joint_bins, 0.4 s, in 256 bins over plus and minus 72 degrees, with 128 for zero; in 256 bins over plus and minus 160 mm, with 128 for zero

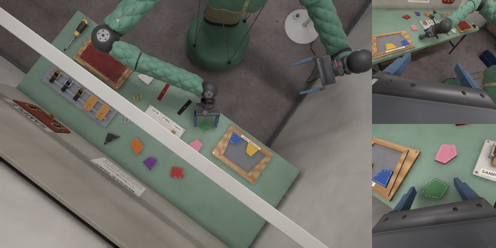R joints 91 41 -102 118 -142 69 84, 805 -78 36, 72 8 -69, 11 -99 1, 95. L joints 37 45 2 130 -78 91 -5, 589 264 294, 26 -80 -54, -93 -35 7, 110. Torso joints 546. Base. Camera 908 -179 1259, -8 0 -100, -12 99 1

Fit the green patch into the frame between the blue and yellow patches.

126 127 128 126 126 127 128 208 128 128 128 128 128 128 128 255 128 128 128 128
